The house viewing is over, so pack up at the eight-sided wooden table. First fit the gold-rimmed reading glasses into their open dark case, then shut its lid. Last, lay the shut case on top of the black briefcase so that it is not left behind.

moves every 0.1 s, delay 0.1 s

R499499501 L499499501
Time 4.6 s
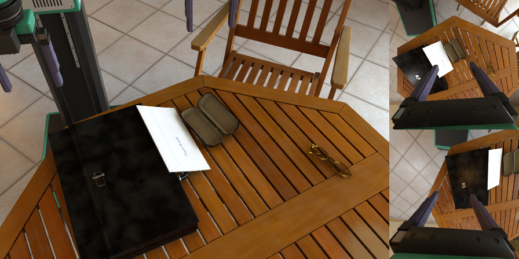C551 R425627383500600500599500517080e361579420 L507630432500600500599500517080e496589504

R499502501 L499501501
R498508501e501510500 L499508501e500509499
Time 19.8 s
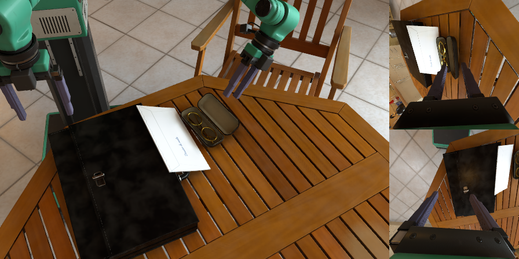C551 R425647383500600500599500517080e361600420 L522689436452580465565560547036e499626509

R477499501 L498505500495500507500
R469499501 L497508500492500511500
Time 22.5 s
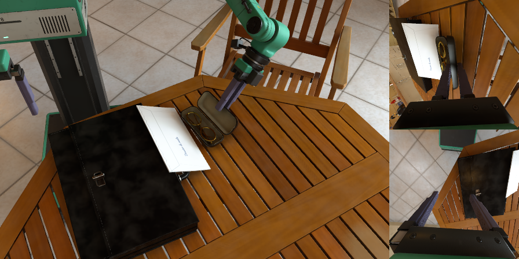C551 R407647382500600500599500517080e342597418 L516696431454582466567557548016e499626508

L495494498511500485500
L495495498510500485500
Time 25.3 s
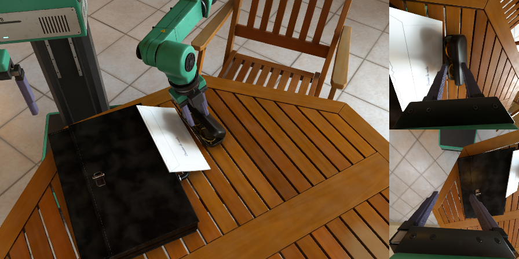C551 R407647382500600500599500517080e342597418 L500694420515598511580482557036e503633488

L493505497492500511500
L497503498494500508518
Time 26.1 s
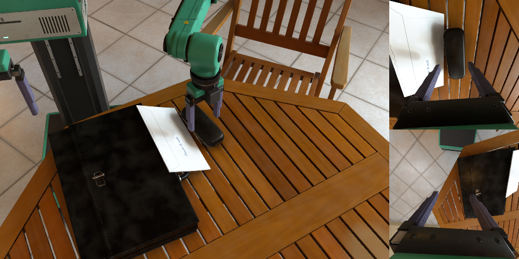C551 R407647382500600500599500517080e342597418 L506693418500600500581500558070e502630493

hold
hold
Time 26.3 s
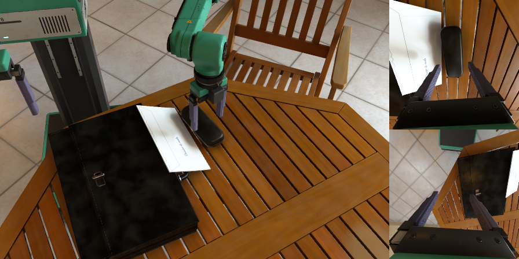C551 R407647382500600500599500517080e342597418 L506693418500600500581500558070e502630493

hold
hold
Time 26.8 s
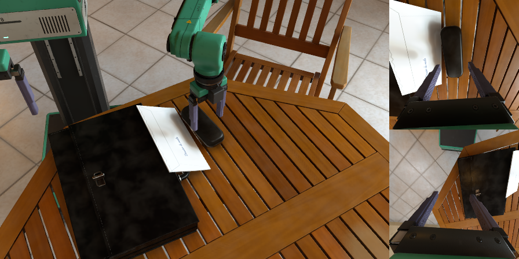C551 R407647383500600500599500517080e342597418 L506693418500600500581500558070e502630493

R499499501
hold
L499500501
L499506500
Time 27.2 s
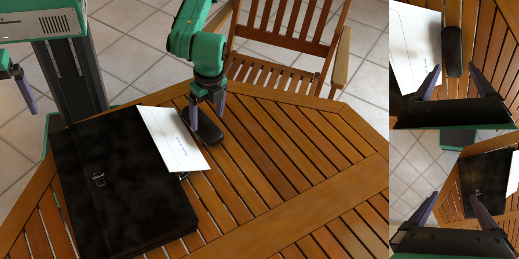C551 R407647383500600500599500517080e342597418 L506693418500600500581500558070e502630493

L500512500500500500497
L500516500
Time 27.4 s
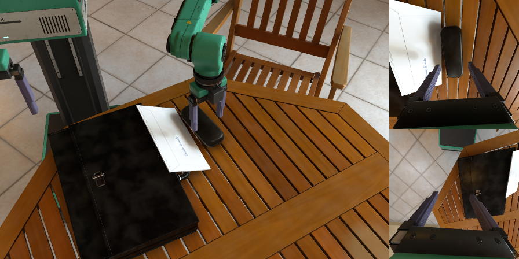C551 R407647383500600500599500517080e342597418 L506695418500600500581500558070e502631492

L500518501
L499516501
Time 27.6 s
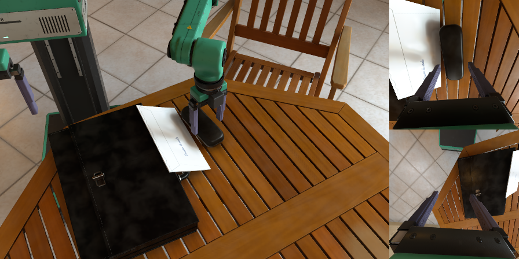C551 R407647383500600500599500517080e342597418 L507699418500600500581500558067e502631492

L499513501
L499507501
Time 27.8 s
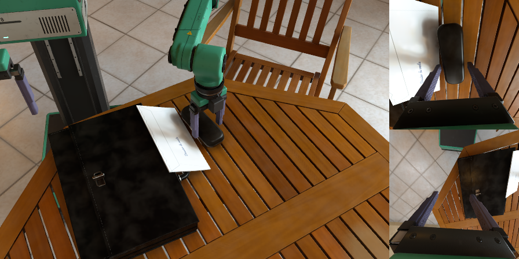C551 R407647383500600500599500517080e342597418 L507703418500600500581500558067e502632492

hold
hold
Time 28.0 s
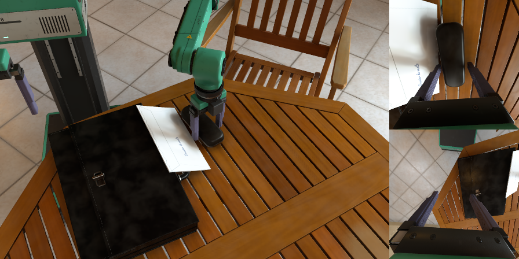C551 R407647383500600500599500517080e342597418 L507704418500600500581500558067e502632492

L499499500500500500482
hold
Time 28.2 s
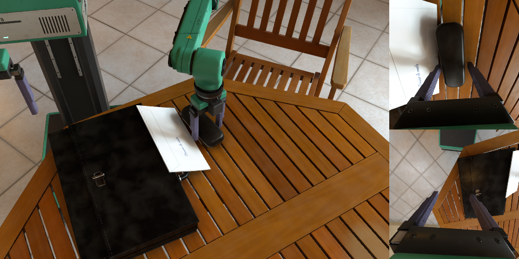C551 R407647383500600500599500517080e342597418 L507704418500600500581500558067e502632492

hold
hold
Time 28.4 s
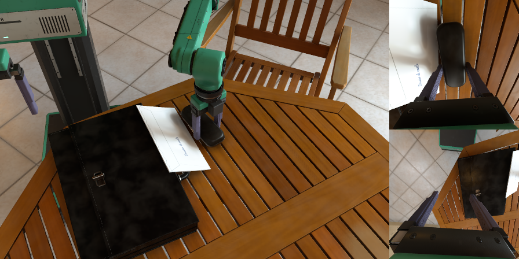C551 R407647383500600500599500517080e342597418 L507704418500600500581500558055e502632492

hold
L499499501500500500491
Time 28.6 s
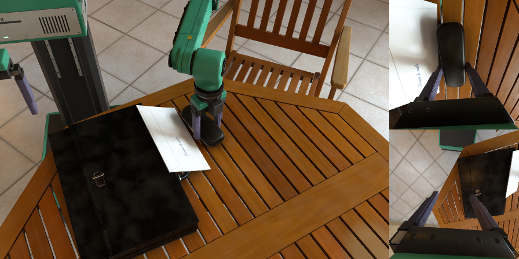C551 R407647383500600500599500517080e342597418 L507704418500600500581500558055e502632492

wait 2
L499487501500501500500
L498474501500502500500
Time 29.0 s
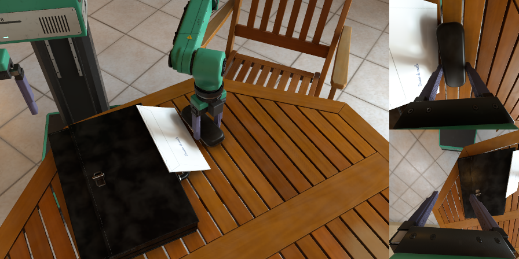C551 R407647383500600500599500517080e342597418 L507703418500600500582500558055e502632492

L497461500500503500500
R498499501 L494453498500504499500
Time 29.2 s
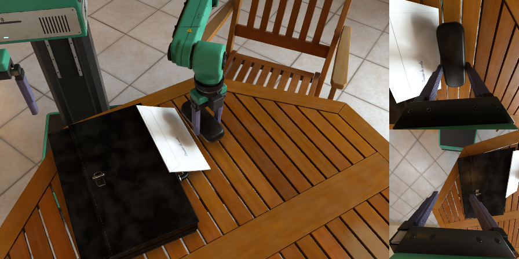C551 R407647383500600500599500517080e342597418 L506695418500600500583500556055e502630493

L484455492500504500500
L471464486500505500500
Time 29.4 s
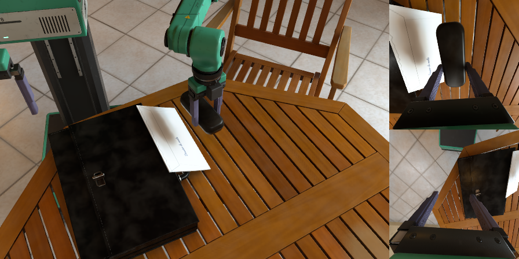C551 R407646383500600500599500517080e342597418 L504685417500600500585500553055e502630491

L461478480501505500500
Re500501500 L455490477501504500500e498509466
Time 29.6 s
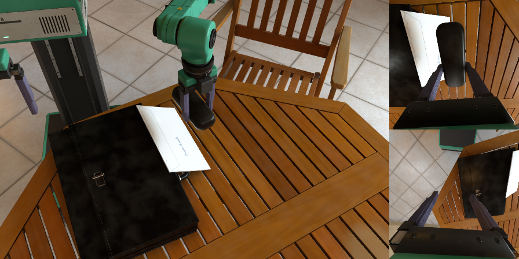C551 R407647383500600500599500517080e342597418 L496680412501600500587499550055e503633485

L453497476500504500500
L453498476499504500500
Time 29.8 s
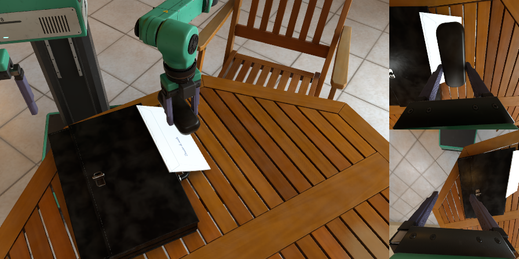C551 R407647382500600500599500517080e342597418 L486680407501600501588499548055e502634478

L453499477499504501500
L454499477500503501500
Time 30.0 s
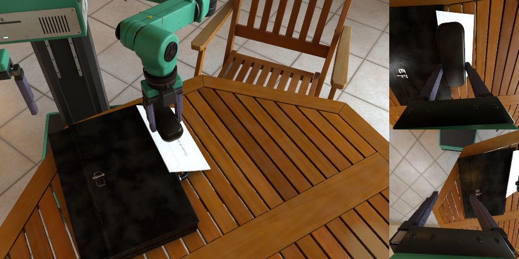C551 R407647383500600500599500517080e342597418 L476680402501600500589499545055e500636470

L456504478500503500500
L461509480499503500500
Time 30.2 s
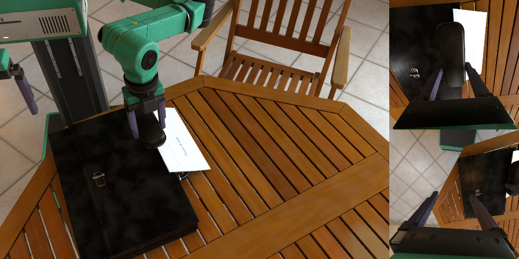C551 R407647383500600500599500517080e342597418 L467680397501600501590499543055e497639462

L472514486
L484516493
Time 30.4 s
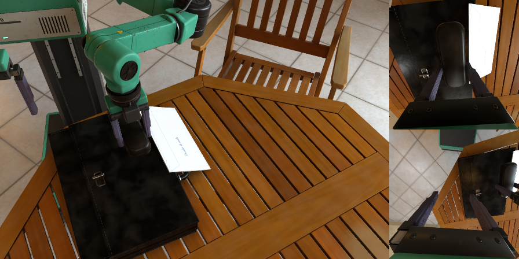C551 R407647382500600500599500517080e342597418 L461684393501600500591499542055e494640457

L493511498
hold
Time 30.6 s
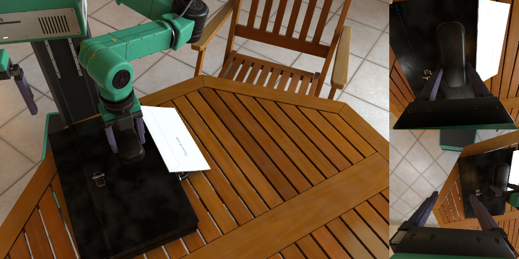C551 R407647383500600500599500517080e342597418 L459687392501600500591500542055e493642457

hold
hold
L499503501
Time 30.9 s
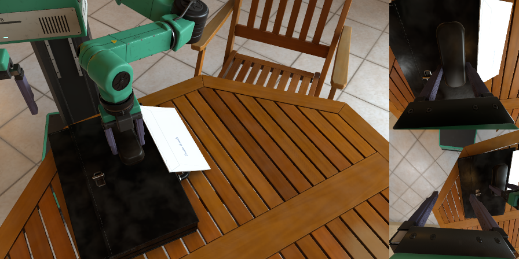C551 R407647383500600500599500517080e342597418 L459687392500600500591500542055e493642457

L499507501
L500509501
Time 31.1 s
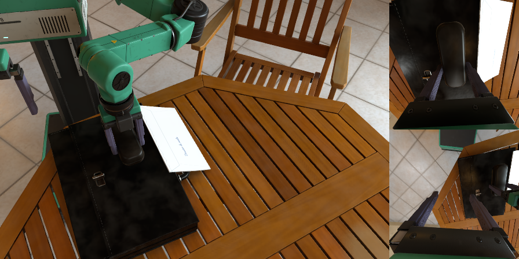C551 R407647383500600500599500517080e342597418 L459688392500600500591500542055e493642457

L500508501
L499505501
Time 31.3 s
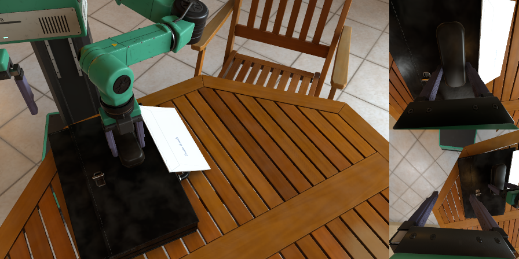C551 R407647383500600500599500517080e342597418 L459690392500600500591500542055e493643457

hold
L499499501
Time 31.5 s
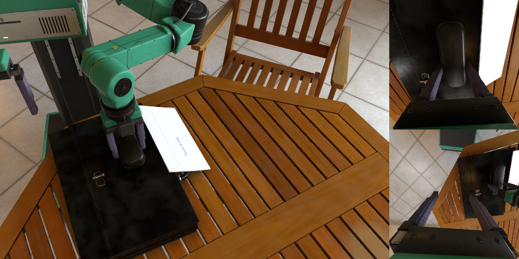C551 R407647383500600500599500517080e342597418 L459691392500600500591500542055e493643457

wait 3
L499499501500501500517
hold
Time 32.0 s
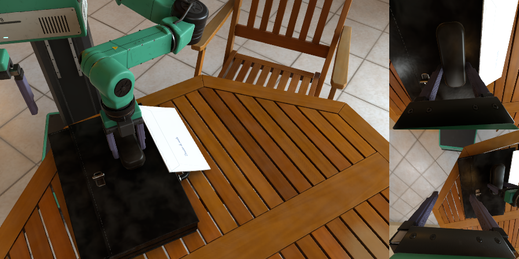C551 R407647383500600500599500517080e342597418 L459691392500600500591500542055e493643457

L499499501500500500500
hold
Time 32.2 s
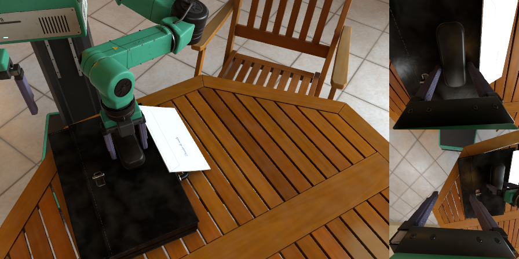C551 R407647383500600500599500517080e342597418 L459691392500600500591500541072e493643457

L499493501500500500503
L499482501
